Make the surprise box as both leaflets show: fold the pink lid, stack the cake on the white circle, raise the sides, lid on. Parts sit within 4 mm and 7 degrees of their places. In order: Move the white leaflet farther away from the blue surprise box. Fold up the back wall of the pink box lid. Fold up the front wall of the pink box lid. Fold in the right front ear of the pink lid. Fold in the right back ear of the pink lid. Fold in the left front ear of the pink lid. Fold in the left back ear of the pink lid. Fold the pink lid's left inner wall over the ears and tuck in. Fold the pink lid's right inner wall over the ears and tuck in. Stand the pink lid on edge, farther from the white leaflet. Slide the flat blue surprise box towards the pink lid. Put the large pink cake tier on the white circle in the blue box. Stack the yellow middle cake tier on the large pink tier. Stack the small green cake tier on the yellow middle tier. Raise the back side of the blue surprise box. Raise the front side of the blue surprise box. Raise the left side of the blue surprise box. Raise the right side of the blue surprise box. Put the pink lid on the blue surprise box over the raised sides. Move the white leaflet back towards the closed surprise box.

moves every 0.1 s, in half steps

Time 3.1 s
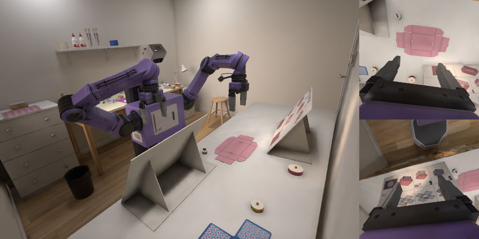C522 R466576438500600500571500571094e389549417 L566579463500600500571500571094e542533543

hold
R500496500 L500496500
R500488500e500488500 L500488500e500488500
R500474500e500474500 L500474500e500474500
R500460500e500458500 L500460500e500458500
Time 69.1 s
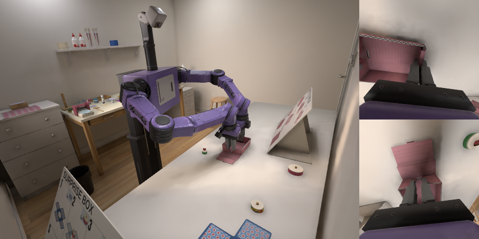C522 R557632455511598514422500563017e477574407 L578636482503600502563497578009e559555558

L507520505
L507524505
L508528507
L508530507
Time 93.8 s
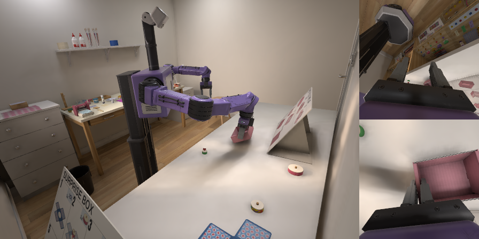C522 R575627475489599505545500589014e517560420 L544603601496590458600500491056e469546658

R547486557483480460500
R547488557485480459500
R545488557487480459500
R545492557487480459500e518504532
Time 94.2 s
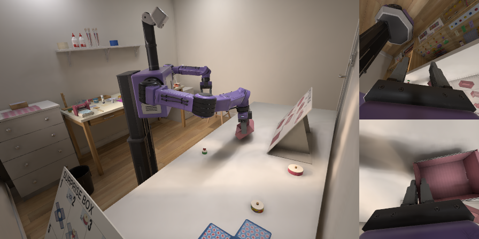C522 R583625484512599495534500594014e521559426 L544603601496590458600500491056e469546658

R543494555489480457500e513508527
R543496555489480457500e511514527
R543498555491480457500
R543500553491480457500
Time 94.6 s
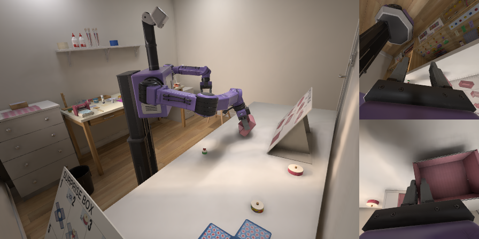C522 R591624494536593491522500597014e523561431 L544603601496590458600500491056e469545658

R543502553493480457500
R540504552495480456500
R540506552497480456500
R540508550497478456500e503528522
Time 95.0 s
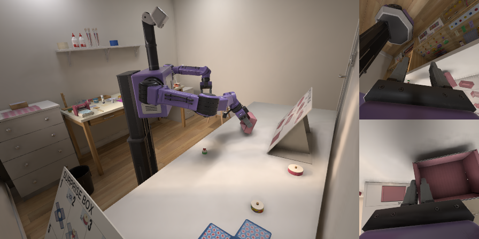C522 R599624503560580493511500599014e525563436 L544603601496590458600500491056e469545658

R542510547499480458500
R539512544499482460500
R535514538500484464500
R525514527501486474500
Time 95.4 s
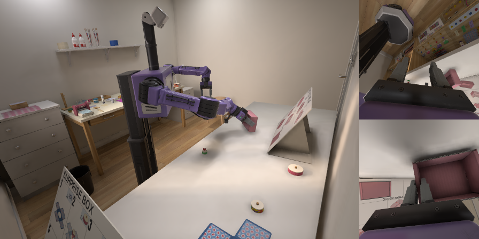C522 R606626511577564500500500600014e525567440 L544603601496590458600500491056e469545658

R516512518500490482500
hold
R502506504
hold
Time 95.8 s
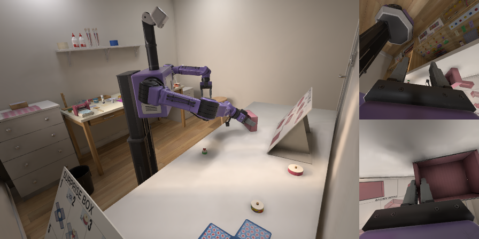C522 R608627513582557504495500600014e525569441 L544603601496590458600500491056e469545658

R500502498500500500500
hold
hold
R500500498500500500516
R496498498
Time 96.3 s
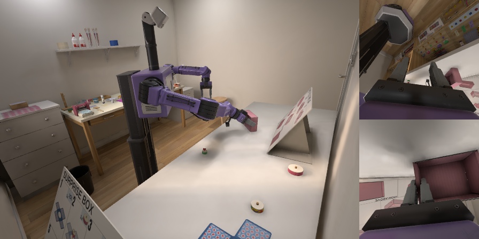C522 R608628513582557504495500600021e525569441 L544603601496590458600500491056e469545658

R476492499
R451486498
R425478497e485502461
R417474494e483504460
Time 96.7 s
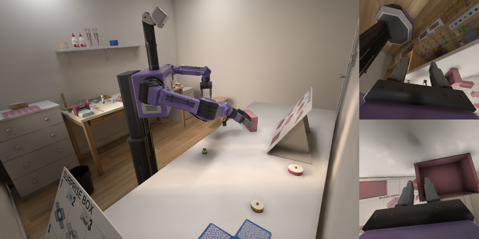C522 R601626513582557504495500600030e524569438 L544603602496590458600500491056e469545658

R435480496
hold
hold
hold
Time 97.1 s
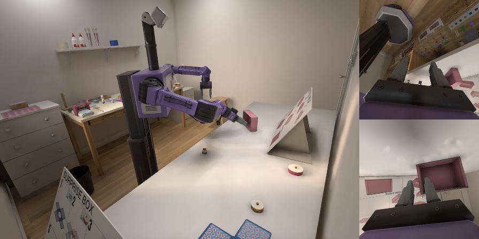C522 R593623512582557504495500600030e522569434 L544603601496590458600500491056e469545658

hold
R494500481498498504503
R487502455497496508511
R478504416492490515500
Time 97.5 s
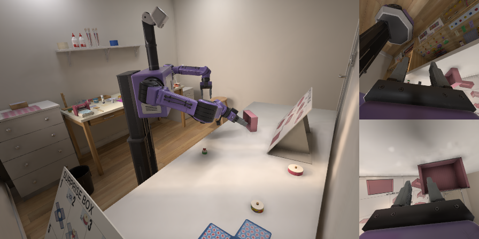C522 R592623511581558504495500600041e521568431 L544603602496590458600500491056e469545658

R470506385488486522507
R464508363487484526500e435450389
R461506356487484528507e421454391
R459508354487484530500
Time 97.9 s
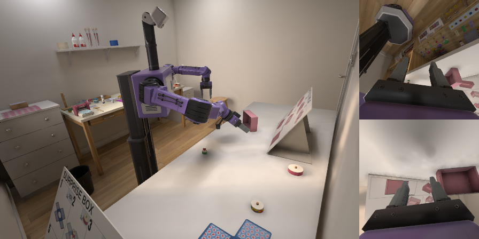C522 R587624492573568506487505599055e512560414 L544603601496590457600500491056e469545658

R459506354485482530507
R459506354485482530500
R458506352485482530507
R458506352487484530500e407474445
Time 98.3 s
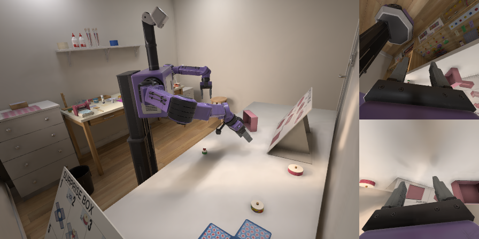C522 R579626464558581507474511596069e496553400 L544603601496590457600500491056e469545657

R458506352487484530507e410486454
R458506352485484530500
R458506350485482530508
R458506350485482530500
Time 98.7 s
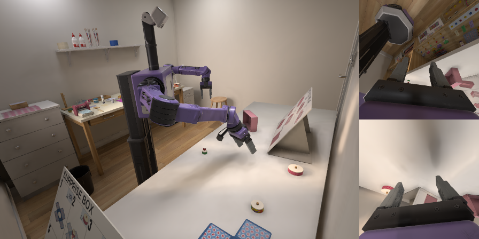C522 R572627439543590505463512592083e481550393 L544603601496590458600500491056e469545658

R458506350485482530507
R458504350485484530500
R458504350485484530504
R456504350485484530500
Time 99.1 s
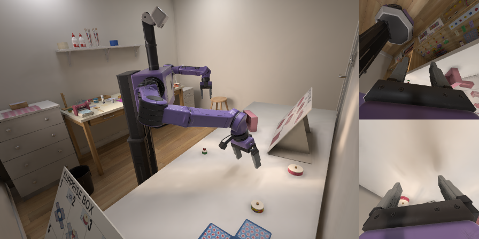C522 R564627414527596501451512587094e473549391 L544603601496590458600500491056e469545658

R456504348485482530500
R456502348485482528500
R458502348485482528500e502504500
R458502348485484530500e514504502
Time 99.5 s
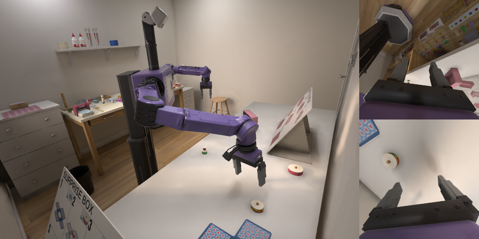C522 R557628388511599496441510580094e471549391 L544603601496590458600500491056e469545657

R458502348485484530500e527504505
R458500348485484530500e533504508 Le500502502
R458500350485482528500
R460500362485484528500
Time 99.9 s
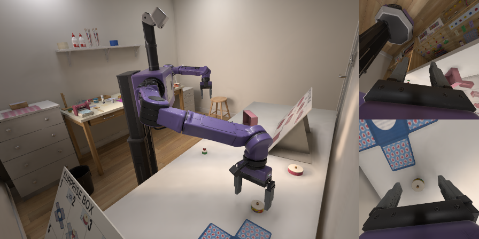C522 R550628363494599489432504573094e476550392 L544603601496590458600500491056e469546658

R465500377487486524500
R475500406490490517500
R482498436491492511500
R490498465495496507500
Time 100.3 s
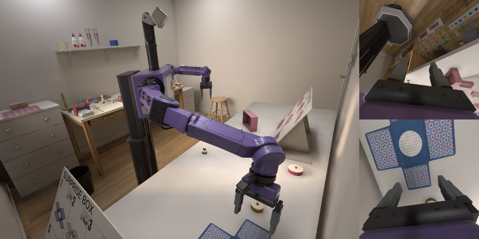C522 R545628345484597483427500568094e483551394 L544603601496590458600500491056e469546658

hold
hold
hold
hold
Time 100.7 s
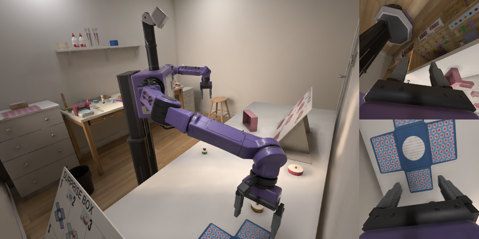C522 R544628343483597481426500568094e484551394 L544603601496590458600500491056e469546658

R500510500
R502522500
R502536500
R502546500500498500500
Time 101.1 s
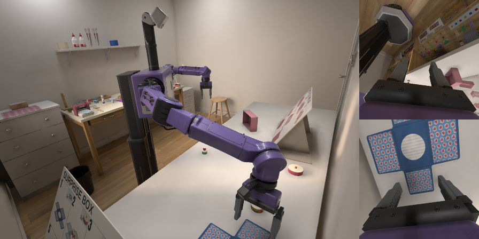C522 R544632343483597481426500568094e486552395 L544603601496590458600500491056e469546658

R502546502
R502540500
R500528500
R500518500
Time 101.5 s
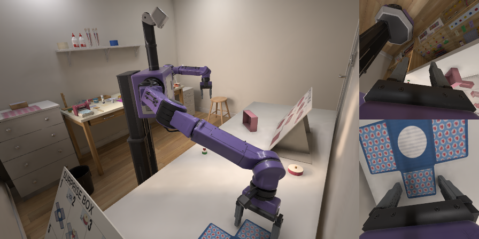C522 R544639343483597481426500567094e488555396 L544603601496590458600500491056e469546658

hold
hold
hold
R500500500500500500482
hold
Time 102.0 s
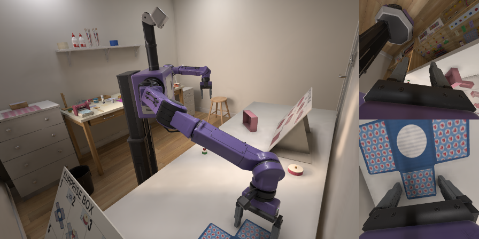C522 R544639343483597481426500567083e489555396 L544603601496590458600500491056e469546658

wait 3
R500502500500500500494
hold
hold
R489498509500498500500
R477494523500496500500 L500500500
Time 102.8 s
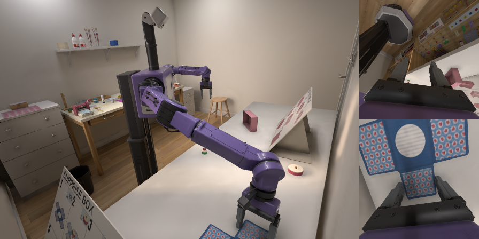C522 R544639343483597481426500567081e488555396 L544603601496590458600500491056e469546658

R455492544500494500500
R437494562500492500500
R427496577500490500500
R425498583500488500500
